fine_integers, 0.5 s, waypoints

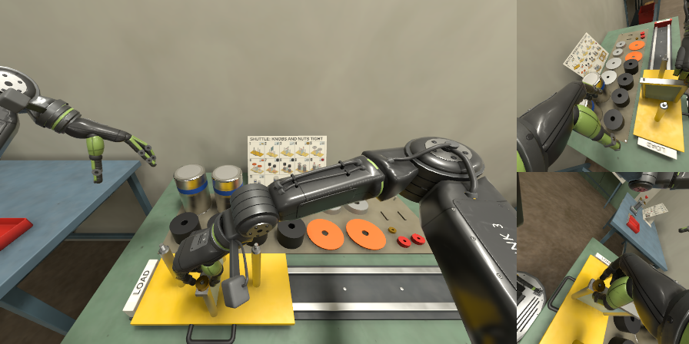R 279 119 228, -1 3 -100, -1 100 3, 16, tips 16 25 125, 15 67 126, 6 45 69, -10 42 62, -21 41 56. L 474 336 374, -19 -15 -97, -64 77 0, 96, tips 15 12 123, 21 -106 124, 4 -106 125, -13 -107 122, -28 -104 102. Base. Head 0 34. Camera 111 3 617, 82 0 -57, 0 -100 0
27862,11950,22774,112,-31303,-449,1568,1633,2521,12453,1502,6709,12586,634,4468,6903,-982,4203,6184,-2127,4059,5611,47442,33616,37360,9920,-27361,1153,9600,1505,1198,12309,2110,-10565,12424,396,-10618,12530,-1255,-10691,12154,-2814,-10437,10222,0,0,0,12,5999

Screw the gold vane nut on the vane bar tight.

27856,11960,22684,110,-31307,-443,578,-189,3318,12395,3175,5998,12520,630,4464,6828,-986,4202,6196,-2172,4060,5623,47446,33642,37345,9926,-27367,1146,9600,1505,1196,12309,2110,-10564,12424,396,-10617,12530,-1255,-10691,12154,-2814,-10437,10222,3,1,0,29,6003
